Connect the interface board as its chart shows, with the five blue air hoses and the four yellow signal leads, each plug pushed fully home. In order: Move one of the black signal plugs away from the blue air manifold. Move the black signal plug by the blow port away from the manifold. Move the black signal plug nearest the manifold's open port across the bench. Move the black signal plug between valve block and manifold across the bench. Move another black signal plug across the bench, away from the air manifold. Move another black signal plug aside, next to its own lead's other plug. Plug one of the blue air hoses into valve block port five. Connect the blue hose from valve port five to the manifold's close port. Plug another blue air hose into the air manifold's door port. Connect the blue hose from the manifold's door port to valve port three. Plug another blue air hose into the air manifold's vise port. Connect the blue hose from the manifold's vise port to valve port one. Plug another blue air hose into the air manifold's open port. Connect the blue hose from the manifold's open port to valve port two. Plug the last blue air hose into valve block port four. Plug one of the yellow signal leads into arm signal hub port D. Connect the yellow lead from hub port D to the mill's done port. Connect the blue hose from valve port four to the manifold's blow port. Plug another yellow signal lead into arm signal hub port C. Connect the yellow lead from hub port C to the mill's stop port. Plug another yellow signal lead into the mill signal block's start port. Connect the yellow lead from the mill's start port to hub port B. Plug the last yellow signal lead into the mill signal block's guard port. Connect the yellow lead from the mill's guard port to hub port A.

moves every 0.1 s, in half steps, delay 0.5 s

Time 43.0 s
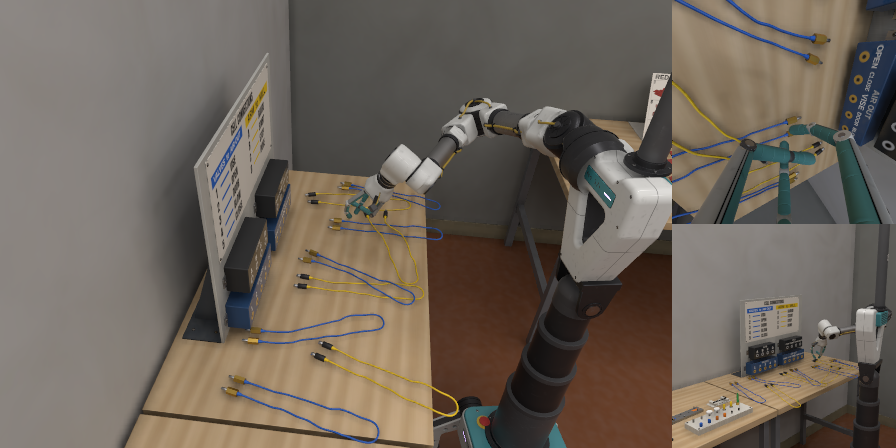C537 R517737568463587533436450558035t500541669i514508700m487508699e608671608

R441504378499454502500
R442510380499458502500
R443518385500466500500
R448526400500472500500
R455534432e465518456
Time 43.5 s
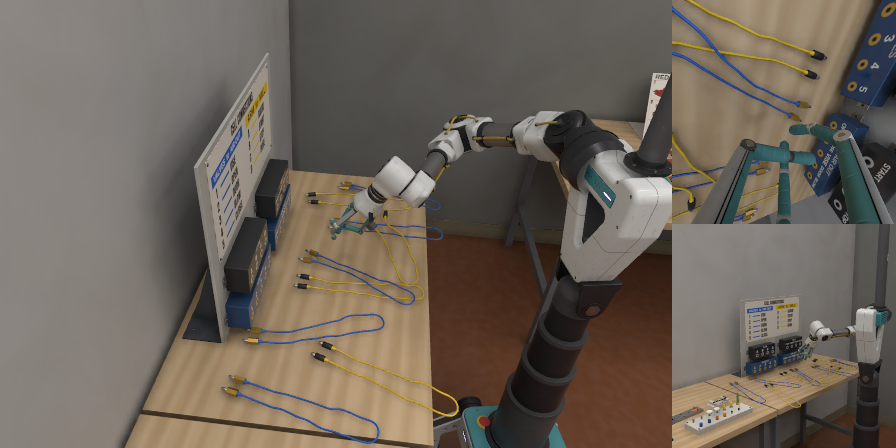C537 R504737543454587520420450533035t500541669i514508700m487508699e596680599

R465538463
R478528487
hold
R498504499
hold
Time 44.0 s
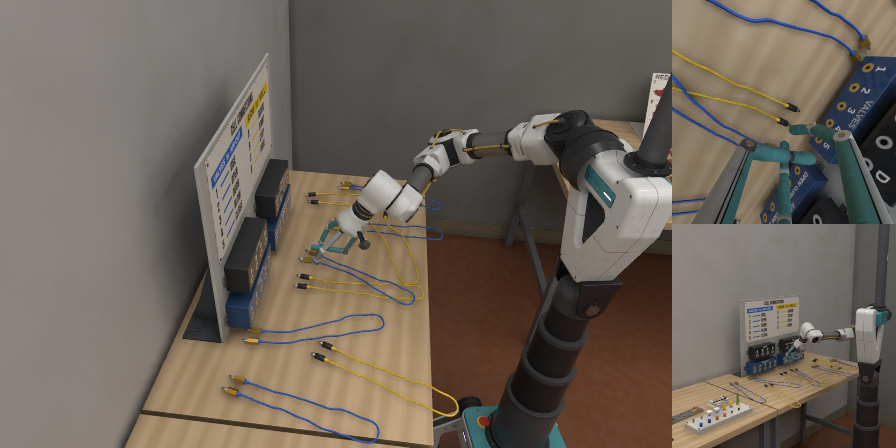C537 R492739520451587506414450509035t500541669i514508700m487508699e584686586

hold
hold
R501518496
R501538496500504500500
R502560494
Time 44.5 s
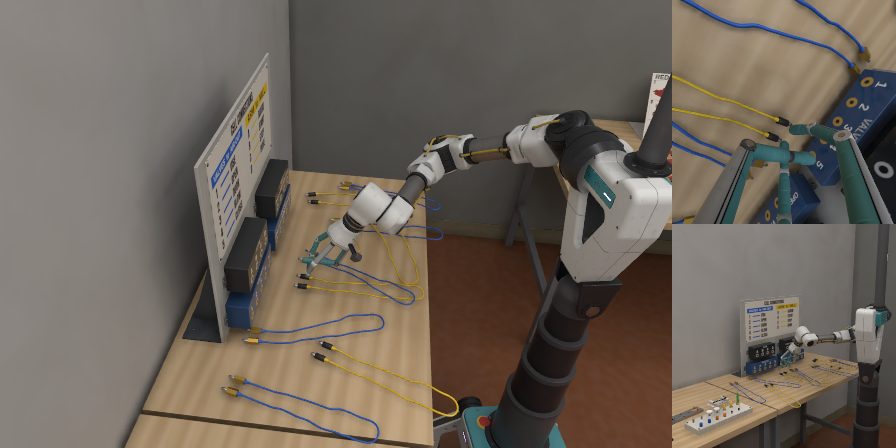C537 R487745515450587504414450506035t500541669i514508700m487508699e581688582

R502564494500506500500
R503558495
R502544497
R504526498
hold
hold
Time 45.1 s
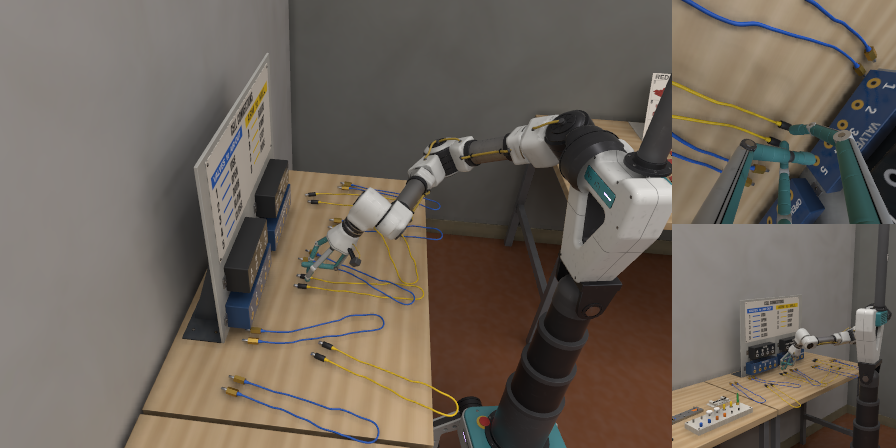C537 R487750515450587505414450508035t500541669i514508700m487508699e582690581

R501498498
hold
hold
Ri486492497m513492497
hold
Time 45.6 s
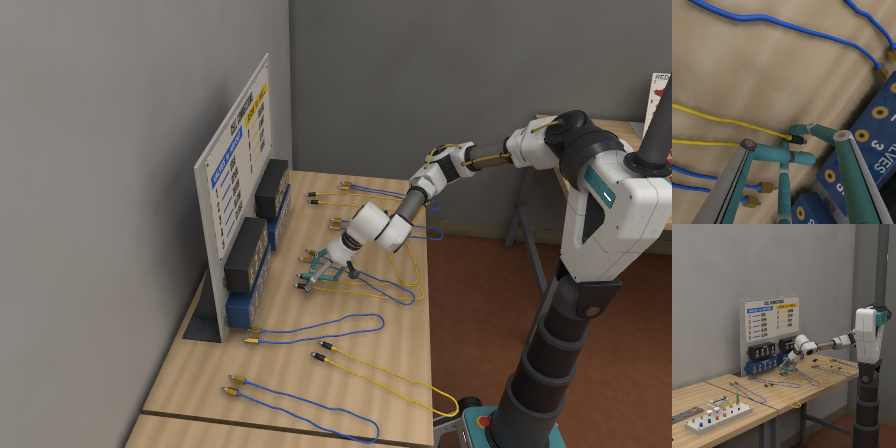C537 R487759515450587505414450509035t500541669i514508700m487508699e583694579

Ri485491495
Ri481490492m514494495
Ri477489489m521492491
Ri475491489m525492489
R504502498500500500500i474493488m527495488
Ri472496488m529498488
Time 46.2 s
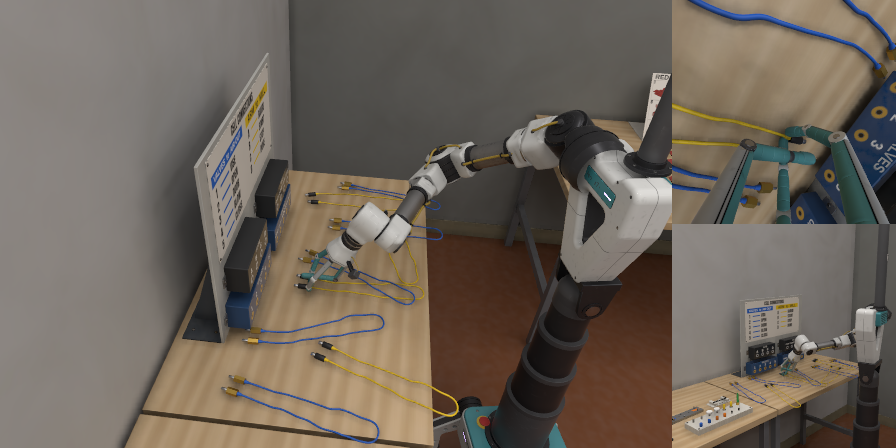C537 R487758514450587505414450509026t500541669i508503699m492503699e583694579

Ri471499488m530501488
hold
hold
hold
R508490499499500484500
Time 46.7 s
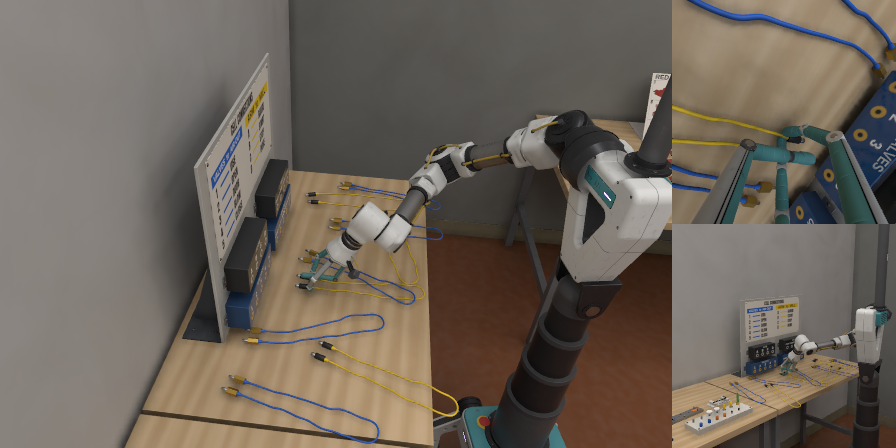C537 R487758514450586505414450509023t500541669i506500698m492500698e583694579

R516480499497500469500
R521472498496500456500e458460490
R522468496494500452500
R517468497495500451500
R512468494494498452500
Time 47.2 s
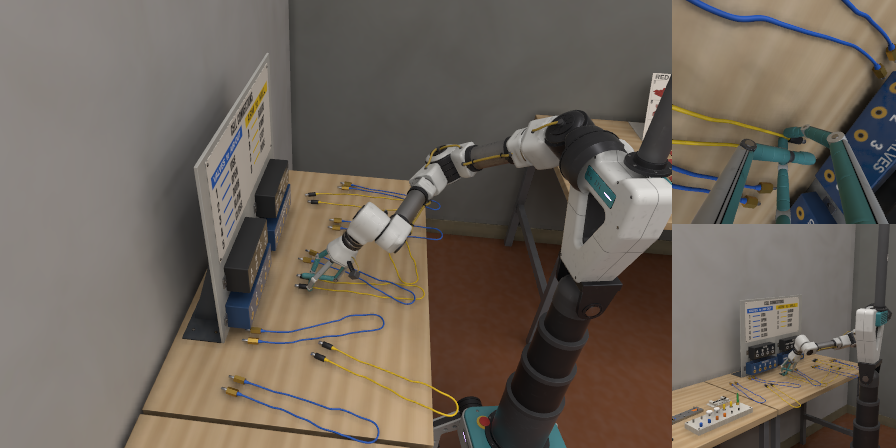C537 R487759514450587505414450509024t500541669i506502698m493503698e583694579

R524468476495488469500
R544466458495476489500
R561464440494466508500
R568464433495460518500
R566464429493458520500
